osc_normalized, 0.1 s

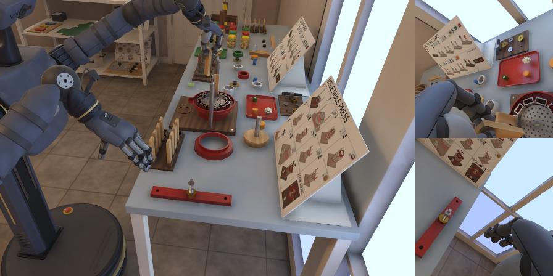R 478 -247 203, 0 0 -100, 100 0 0, 96, tips 15 -12 123, 21 106 124, 4 106 125, -13 107 122, -28 104 102. L 614 279 284, -14 16 -98, -79 -61 1, 6, tips 15 -37 124, 24 -58 125, 6 -57 125, -10 -42 56, -22 -41 51. Base. Camera 730 -795 689, -8 81 -59, 99 13 4

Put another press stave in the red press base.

[0.000, 0.000, 0.000, 0.000, 0.000, 0.000, -1.00, 0.000, 0.000, 0.000, 0.000, 0.000, 0.000, 0.000, 0.000, 0.000, 0.000, 0.000, 0.000, 0.000, 0.000, 0.000, 0.094, 0.100, 0.008, -0.003, -0.003, 0.106, 1.00, 0.000, 0.000, 0.000, 0.000, 0.000, 0.000, 0.000, 0.000, 0.000, 0.000, 0.000, 0.000, 0.000, 0.000, 0.000, 0.000, 0.000, 0.000]
